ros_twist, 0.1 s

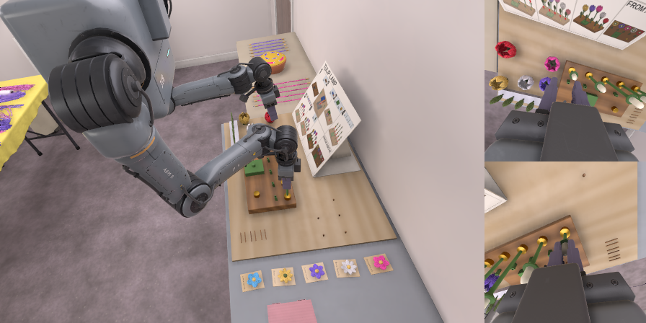R 362 -12 126, 0 0 -100, -23 -97 0, 12. L 362 280 210, 17 2 -98, 9 -100 0, 30. Base. Camera 258 -642 928, -4 69 -72, 99 -8 -13

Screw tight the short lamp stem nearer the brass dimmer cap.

right_twist: {linear: {x: 0.000, y: 0.000, z: 0.000}, angular: {x: 0.00, y: 0.00, z: 0.00}}
right_gripper: {position: 0.027}
left_twist: {linear: {x: 0.000, y: 0.000, z: 0.000}, angular: {x: 0.00, y: 0.00, z: 0.00}}
left_gripper: {position: 0.030}
cmd_vel: {linear: {x: 0.000, y: 0.000}, angular: {z: 0.00}}
